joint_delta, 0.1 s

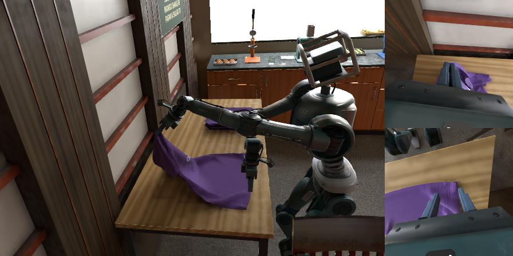R joints 71 -12 -86 83 -112 93 92, 340 167 918, 3 5 -100, -2 100 5, 45. L joints 104 5 -101 34 84 -56 25, 768 100 1157, 70 -3 -71, -14 -99 -9, 4. Torso joints 425. Base. Camera 359 1288 1811, 18 -87 -46, -98 -16 -7

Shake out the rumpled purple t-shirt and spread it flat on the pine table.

R486480480435491475465500 L500500500501499500501496 B500500500
